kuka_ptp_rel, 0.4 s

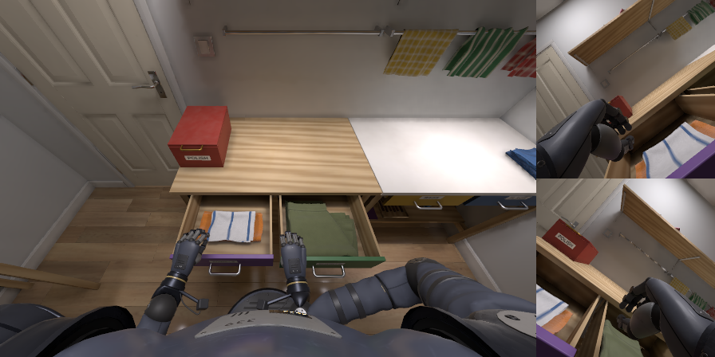R joints 26 30 -111 110 -65 -98 107, 338 -56 194, 72 6 -69, 69 6 72, 11, tips 15 37 123, 21 62 125, 4 64 125, -13 62 122, -28 64 110. L joints -44 10 3 114 -24 16 31, 346 225 191, 71 -13 -70, -68 13 -72, 9, tips 16 -37 123, 21 -61 124, 4 -62 125, -12 -62 122, -28 -64 109. Torso joints 781. Base. Head 0 52. Camera 125 0 830, 62 0 -79, 0 -100 0

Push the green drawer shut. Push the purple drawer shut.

R: PTP_REL {A1 -9.12, A2 8.01, A3 2.88, A4 -4.31, A5 -16.38, A6 -1.61, A7 7.59}
R: GRIP(9.8)
R: SET_thumb({thumb_x 0.0, thumb_y 3.1, thumb_z -1.0})
R: SET_index({index_x 0.0, index_y -1.1, index_z -0.7})
R: SET_ring({ring_x 0.0, ring_y -2.0, ring_z 0.0})
R: SET_little({little_x 0.0, little_y -3.1, little_z 0.0})
L: PTP_REL {A1 -2.30, A2 -11.51, A3 3.25, A4 -6.77, A5 1.48, A6 17.95, A7 -8.86}
L: GRIP(6.5)
L: SET_thumb({thumb_x 0.2, thumb_y -2.8, thumb_z -0.1})
L: SET_index({index_x 0.0, index_y 2.2, index_z -0.2})
L: SET_middle({middle_x 0.0, middle_y 2.2, middle_z 0.3})
L: SET_ring({ring_x 0.0, ring_y 3.0, ring_z 0.0})
L: SET_little({little_x 0.1, little_y 3.2, little_z 0.0})
